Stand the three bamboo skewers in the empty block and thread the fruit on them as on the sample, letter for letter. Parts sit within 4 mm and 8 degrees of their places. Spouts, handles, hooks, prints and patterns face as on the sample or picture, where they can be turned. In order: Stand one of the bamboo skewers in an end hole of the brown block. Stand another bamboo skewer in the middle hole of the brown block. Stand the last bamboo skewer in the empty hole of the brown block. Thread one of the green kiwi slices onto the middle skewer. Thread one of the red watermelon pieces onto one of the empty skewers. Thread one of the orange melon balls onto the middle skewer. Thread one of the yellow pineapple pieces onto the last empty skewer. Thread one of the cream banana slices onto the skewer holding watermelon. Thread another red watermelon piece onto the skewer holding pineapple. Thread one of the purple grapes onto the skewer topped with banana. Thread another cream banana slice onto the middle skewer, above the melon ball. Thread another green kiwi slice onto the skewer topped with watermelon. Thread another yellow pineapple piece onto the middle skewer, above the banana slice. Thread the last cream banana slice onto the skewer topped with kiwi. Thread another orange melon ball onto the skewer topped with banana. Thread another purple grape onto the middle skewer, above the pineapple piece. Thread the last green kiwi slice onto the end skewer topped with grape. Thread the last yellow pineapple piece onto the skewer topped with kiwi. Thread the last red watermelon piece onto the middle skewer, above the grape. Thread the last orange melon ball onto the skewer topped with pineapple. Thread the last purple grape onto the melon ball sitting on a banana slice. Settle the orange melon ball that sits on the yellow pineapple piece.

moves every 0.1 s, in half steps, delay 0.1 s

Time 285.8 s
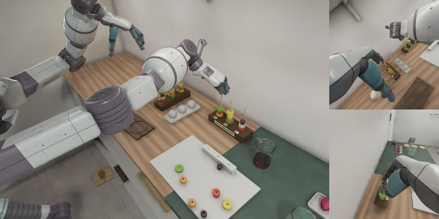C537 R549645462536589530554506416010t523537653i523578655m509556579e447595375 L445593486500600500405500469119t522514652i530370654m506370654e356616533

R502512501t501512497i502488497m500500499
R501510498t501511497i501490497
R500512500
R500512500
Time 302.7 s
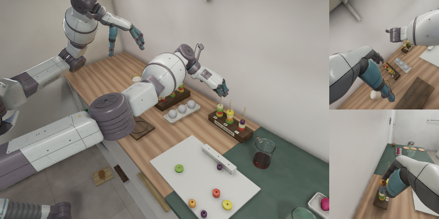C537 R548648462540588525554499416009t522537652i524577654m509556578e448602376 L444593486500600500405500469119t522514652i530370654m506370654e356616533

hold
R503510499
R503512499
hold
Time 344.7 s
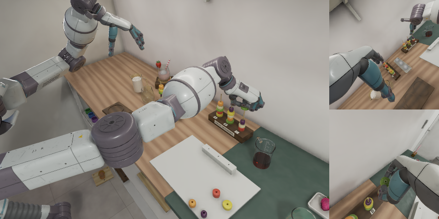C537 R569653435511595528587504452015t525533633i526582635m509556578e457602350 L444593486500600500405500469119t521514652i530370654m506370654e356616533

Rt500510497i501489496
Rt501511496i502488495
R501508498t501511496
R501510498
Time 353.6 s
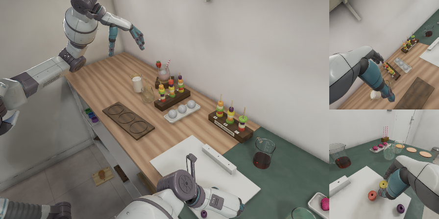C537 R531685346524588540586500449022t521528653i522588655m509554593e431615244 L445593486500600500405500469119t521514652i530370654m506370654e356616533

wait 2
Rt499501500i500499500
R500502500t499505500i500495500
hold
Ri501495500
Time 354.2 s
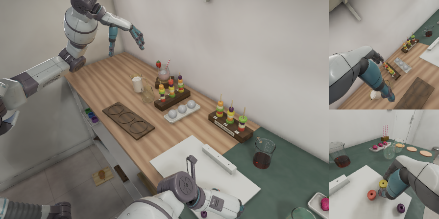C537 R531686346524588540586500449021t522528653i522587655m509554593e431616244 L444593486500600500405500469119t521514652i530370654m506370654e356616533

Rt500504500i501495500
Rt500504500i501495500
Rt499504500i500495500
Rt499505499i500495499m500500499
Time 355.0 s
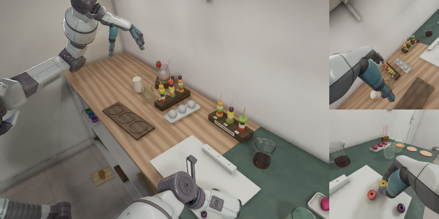C537 R531686346524589540586500449012t522534653i523579655m509554590e431616244 L445593486500600500405500469119t521514652i530370654m506370654e356616533

Rt502524493i504476492m500500496
Rt501520495i503480494m500500496
R502498501t501523493i502478492m500500496
R503482504t502526492i503475491m500500496
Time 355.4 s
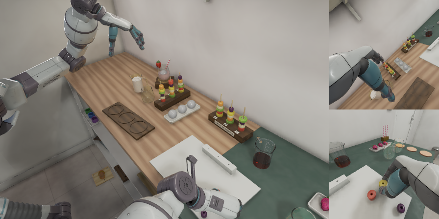C537 R531686346524589540586500449012t522534653i524579655m509554585e431616244 L445593486500600500405500469119t521514652i530370654m506370654e356616533

R505460512t502524493i503476492m500500496e506480505
R514442539500506500500t503517495i503483495m500500496
R523436564500512500500t503512497i502488497m500501497
R530440588500514500500t503514497i502487497
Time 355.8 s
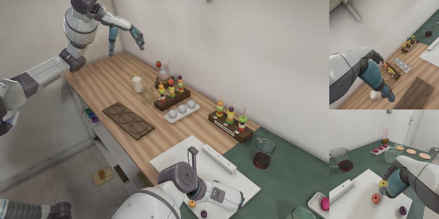C537 R533678351525588540585500447012t521534653i523579655m509554580e433613246 L444592485500600500405500469119t522514652i530370654m506370654e357616532

R536450596500514500500t502517496i502484496m500502499
R537452598500516500500t502515497i502485496m500502499
R537452596498516499500t502517496i503484495m500501499e559476608
R536452596498516499500t502519495i503481494e552472608
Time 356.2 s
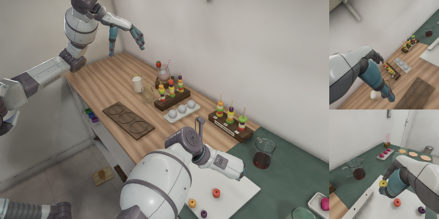C537 R541667370529588537579500438013t522534653i523580655m509556578e445610264 L445593486500600500405500469119t522514652i530370654m506370654e357616533

R535452597498516499500t502518495i502483494
R535454597500516500500t502520495i502482494
R536456596500516500500t503522493i503479493
R538454595499516497500t503525492i504477492
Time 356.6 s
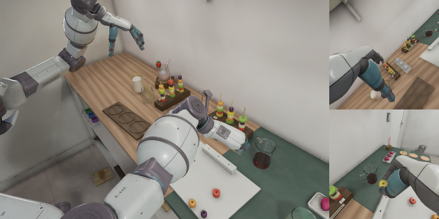C537 R548657389532589533571500430013t521534653i523579655m509556578e454605286 L445593486500600500405500469119t521514652i530370654m506370654e356616533

R536454596499514497500t504528491i505474491
R535456597499514497500
R537458598501514498500i504474491
R537464598500516500500
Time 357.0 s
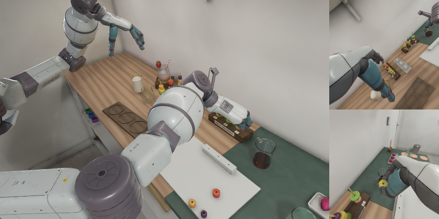C537 R556648409536589529564500423012t521535653i526579655m509556578e459601311 L445593486500600500405500469119t522514652i530370654m506370654e356616533

R537472594498516499500
R528484576499514497500
R519492550499510497500
R510498523
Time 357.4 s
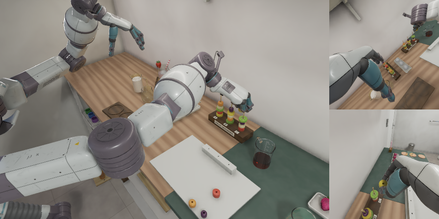C537 R562643426538589526556500417012t521535653i524579655m509556578e458599340 L445593486500600500405500469119t521514652i530370654m506370654e356616533

R504498505501502498500t505524493i503477492
Rt504517495i501484495
Rt504512497i501489497
R503502504499500497500
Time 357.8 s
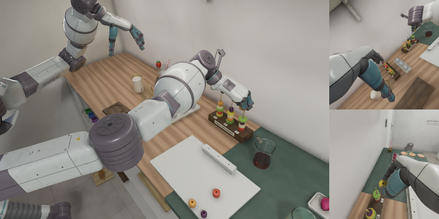C537 R563643427539588525554500416013t522534653i523579655m509556578e458599345 L445593485500600500405500469119t522514652i530370654m506370654e356616533

R511506517t502513497
R521508529
R521510529
R516510522t501516496i502486496
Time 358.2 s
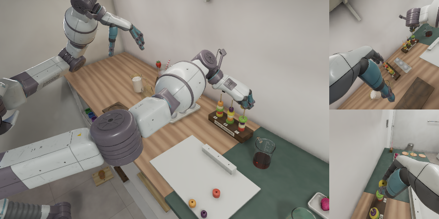C537 R566644431540588525554499416013t523534653i523579655m509556578e457600350 L445593486500600500405500469119t522514652i530370654m506370654e356616533

R509510509t501519495i502483495
R504510500t501513497i502489497
R501512498
R500514500
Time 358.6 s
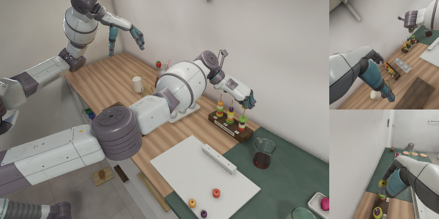C537 R568646433540588525554499416013t523534653i523579655m509556578e455602356 L445593486500600500405500469119t522514652i530370654m506370654e356616533

R499512502i501488497
R499514502t501516496i501486496
R500512500t501519495i502483495
Rt501521494i503480494
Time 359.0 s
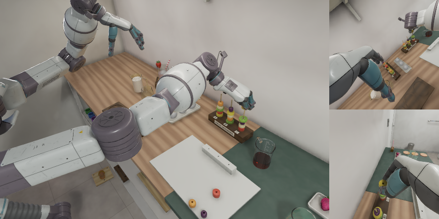C537 R568647433541588525554499416013t523534653i523579655m509556578e455602356 L444592486500600500405500469119t522514652i530370654m506370654e356616533

Rt502524493i504478493
Rt501526492i504475491
Rt501527492i504474491
hold
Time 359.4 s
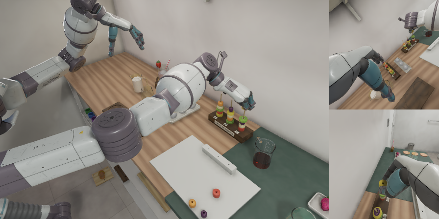C537 R568648433541588525554499416013t523534653i523579655m509556578e456602355 L444593486500600500405500469119t521514652i530370654m506370654e356616533

R502510501
hold
hold
hold
R500510500
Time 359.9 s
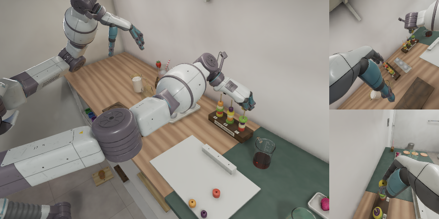C537 R568648433541588525554499416012t523535653i523579655m509556578e456603355 L444592486500600500405500469119t521514652i530370654m506370654e356616533

hold
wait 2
R502508501
R502508501
hold
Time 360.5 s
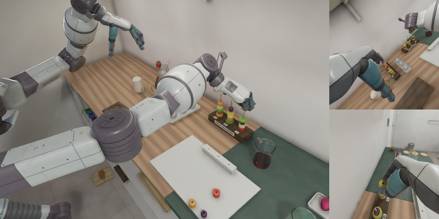C537 R568648433541588525554499416012t523535653i523579655m509556578e456603355 L444593486500600500405500469119t521514652i530370654m506370654e356616533

hold
R500510500
hold
R502512501
R502514501
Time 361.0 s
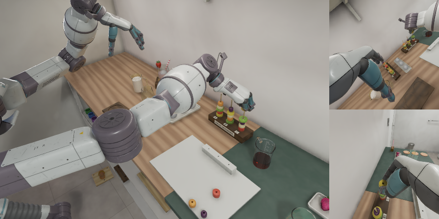C537 R568649433541588525554499416012t523535653i523579655m509556578e456603355 L444592486500600500405500469119t521514652i530370654m506370654e356616533

hold
hold
hold
R502506501t500514496i502487496
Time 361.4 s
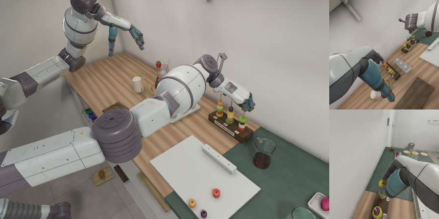C537 R568649433541588525554499416012t523535653i523579655m509556578e456603355 L444592486500600500405500469119t522514652i530370654m506370654e356616533

R502500501t501500500i500499500
R503496499t500499500i500501500
hold
R500496500t500500499i500501500
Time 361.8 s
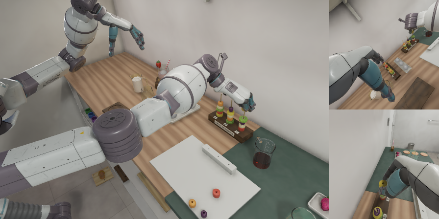C537 R568649433540588525554499416016t523532653i523581655m509556578e456603355 L445593486500600500405500469119t521514652i530370654m506370654e356616533

R499494502t500499500
R495482504t500496500i499505500m500500501
R494472508t499495500i499506499m500499506
R494476508t499497500i499505500m500499507
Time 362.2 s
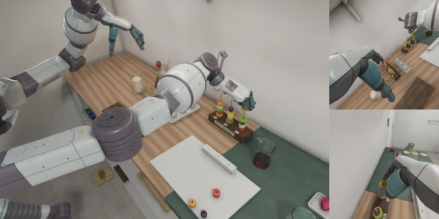C537 R567646434540588525554499416020t522529653i522585655m509556580e455601356 L445593486500600500405500469119t521514652i530370654m506370654e356616533

Rm500500507
R500500500m500500508
Rm500500507
Rm500499505
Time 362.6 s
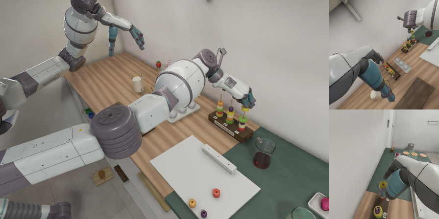C537 R567645434540588525554499416023t522528653i522588655m509555588e455601356 L445593486500600500405500469119t521514652i530370654m506370654e356616533

Rm499500502
R501498498t500504500i501495500m499500502
R505498496t500507500i501492500
Rt499510500i501489500m500500501
Rt500511500
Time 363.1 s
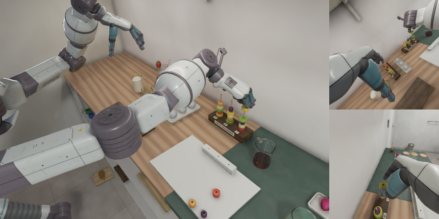C537 R567644434540588525554499416017t522531653i523584655m508554593e455601356 L445593486500600500405500469119t521514652i530370654m506370654e356616533

R500502500t500509500i501494500
R500504500t500503500i501495500
R500510500i500498500
R500516500t500506498i501492498m500500498
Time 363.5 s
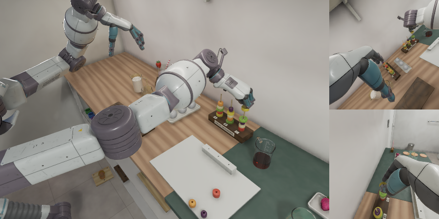C537 R568645434540588525554499416002t522542653i524575655m508554593e455601356 L445593486500600500405500469119t522514652i530370654m506370654e356616533

R501522498t500501500i500499500m501500500
R501522498t500502499i500497499m501500500
R500520500t500505499i501494498m500500498
Rt499506498i501493498m500499496
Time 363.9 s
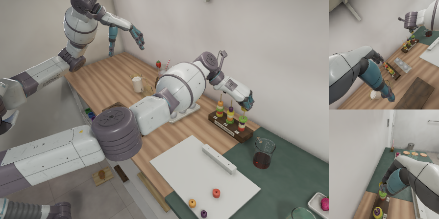C537 R568647433541588525554499416000t523543653i524572655m509554592e455602356 L444592486500600500405500469119t521514652i530370654m506370654e356616533

Rt499507498i501493498
Rt499508498i501492498m500500496
Rt499509498i501491497m500500496
R499522502t499508498m500500496
